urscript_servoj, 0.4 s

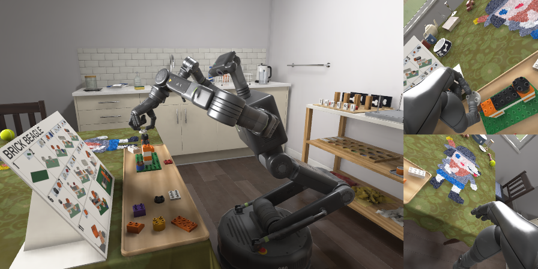R joints 146 62 -78 120 -86 99 -121, 473 -243 207, 0 0 -100, 100 0 0, 96, tips 15 -12 123, 21 106 124, 4 106 125, -13 107 122, -28 104 102. L joints 140 46 -93 102 79 -86 63, 610 209 151, 0 0 -100, -99 -14 0, 8, tips 18 -30 107, 18 -61 108, 6 -45 62, -10 -42 56, -22 -42 51. Torso joints 66. Base. Camera 507 1195 403, -13 -96 -27, -99 14 -2
servoj([2.5554, 1.0767, -1.3700, 2.0956, -1.5094, 1.7219, -2.1201]) # right
rq_move(0) # right
set_thumb([0.015, -0.012, 0.123]) # right
set_index([0.021, 0.106, 0.124]) # right
set_middle([0.004, 0.106, 0.125]) # right
set_ring([-0.013, 0.107, 0.122]) # right
set_little([-0.028, 0.104, 0.102]) # right
servoj([2.4491, 0.8084, -1.6316, 1.7768, 1.3858, -1.4994, 1.0966]) # left
rq_move(234) # left
set_thumb([0.018, -0.030, 0.107]) # left
set_index([0.018, -0.061, 0.108]) # left
set_middle([0.006, -0.045, 0.062]) # left
set_ring([-0.010, -0.042, 0.056]) # left
set_little([-0.022, -0.042, 0.051]) # left
set_torso([0.066])
set_base([0.000, 0.000, 0.0000])

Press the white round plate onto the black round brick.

servoj([2.5587, 1.0761, -1.3677, 2.0945, -1.5067, 1.7248, -2.1199]) # right
servoj([2.4122, 0.5861, -1.6211, 1.7347, 1.3566, -1.5225, 1.2780]) # left
rq_move(255) # left
set_thumb([0.019, -0.040, 0.102]) # left
set_index([0.020, -0.050, 0.102]) # left
set_ring([-0.010, -0.043, 0.056]) # left
set_torso([0.065])
